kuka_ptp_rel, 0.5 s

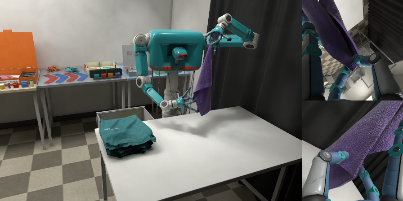R joints 13 -1 -28 61 133 -57 -37, 402 64 1031, 25 91 33, 96 -27 0, 20, tips 0 -18 122, 93 0 112, 0 15 121, -93 0 111. L joints 75 63 -33 126 88 -75 -66, 421 119 1409, 48 -57 -67, 82 57 10, 0, tips 0 8 120, 83 0 119, 0 -3 118, -75 0 122. Torso joints 656. Base. Camera 1773 -472 1615, -91 15 -39, 15 99 3

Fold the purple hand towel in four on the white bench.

R: GRIP(16.3)
R: SET_thumb({thumb_x 0.0, thumb_y -2.6, thumb_z 3.1})
R: SET_index({index_x 1.4, index_y 0.0, index_z -1.0})
R: SET_middle({middle_x 0.0, middle_y 7.2, middle_z 5.4})
R: SET_ring({ring_x -2.0, ring_y 0.0, ring_z -1.1})
